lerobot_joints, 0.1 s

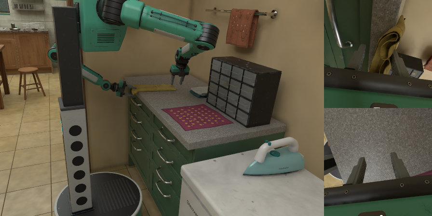R joints 76 28 -107 100 -103 50 -7, 518 -15 1038, 1 34 -94, 99 -13 -4, 51. L joints -39 24 -9 100 23 18 82, 342 302 893, 94 -19 -27, 26 -6 96, 50. Torso joints 904. Base. Camera -233 -1357 1485, 41 83 -38, 91 -42 5
{"right_j1.pos": 76.1, "right_j2.pos": 27.6, "right_j3.pos": -107.4, "right_j4.pos": 100.2, "right_j5.pos": -102.8, "right_j6.pos": 49.7, "right_j7.pos": -6.6, "right_grip.pos": 46, "left_j1.pos": -39.4, "left_j2.pos": 24.2, "left_j3.pos": -8.8, "left_j4.pos": 99.6, "left_j5.pos": 23.4, "left_j6.pos": 17.9, "left_j7.pos": 82.2, "left_grip.pos": 45, "t1.pos": 904.4, "forward.pos": 0.0, "left.pos": 0.0, "turn_left.pos": 0.0}

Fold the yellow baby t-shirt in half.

{"right_j1.pos": 76.1, "right_j2.pos": 27.6, "right_j3.pos": -107.4, "right_j4.pos": 100.2, "right_j5.pos": -102.8, "right_j6.pos": 49.7, "right_j7.pos": -6.5, "right_grip.pos": 46, "left_j1.pos": -39.5, "left_j2.pos": 24.3, "left_j3.pos": -9.1, "left_j4.pos": 99.1, "left_j5.pos": 23.1, "left_j6.pos": 20.6, "left_j7.pos": 82.2, "left_grip.pos": 37, "t1.pos": 904.3, "forward.pos": 0.0, "left.pos": 0.0, "turn_left.pos": 0.0}
